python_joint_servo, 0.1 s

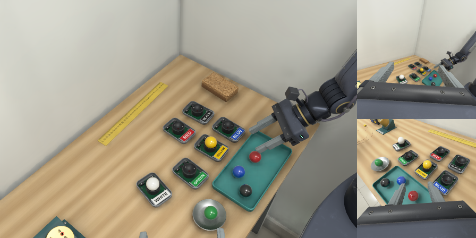R joints -2 25 -20 142 113 37 5, 385 -137 84, 54 55 -64, 72 -70 0, 54. L joints 66 2 9 128 65 89 41, 335 272 283, 61 -79 -7, -78 -62 10, 110. Torso joints 488. Camera 218 447 812, 39 -53 -75, -79 -61 2
right.servo_j([-0.037, 0.429, -0.352, 2.479, 1.980, 0.639, 0.082])
right.gripper.move(0.054)
left.servo_j([1.149, 0.030, 0.162, 2.228, 1.130, 1.556, 0.714])
left.gripper.move(0.110)
torso.move(0.488)

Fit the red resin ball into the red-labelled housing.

right.servo_j([-0.012, 0.426, -0.383, 2.535, 1.980, 0.664, 0.012])
left.servo_j([1.149, 0.029, 0.162, 2.228, 1.131, 1.555, 0.714])
